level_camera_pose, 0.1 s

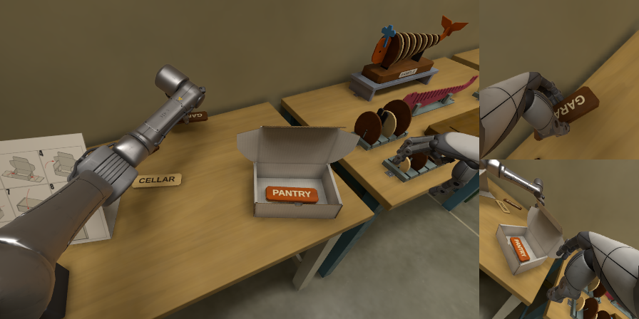R 391 399 337, -14 97 21, -51 -26 82, 75, tips 11 5 134, 26 97 136, 7 96 136, -10 43 71. L -206 546 761, 0 100 2, 19 2 -98, 46, tips 13 -17 134, 26 -79 136, 6 -80 135, -11 -47 60. Base. Head 8 46. Camera 637, 0 72 69, 100 0 0
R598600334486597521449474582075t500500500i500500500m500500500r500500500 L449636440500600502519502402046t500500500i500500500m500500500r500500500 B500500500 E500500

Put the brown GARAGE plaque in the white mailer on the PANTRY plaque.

Rr500501499 L448636440500600502519502402031t502475495i499511498m500511497r500501500
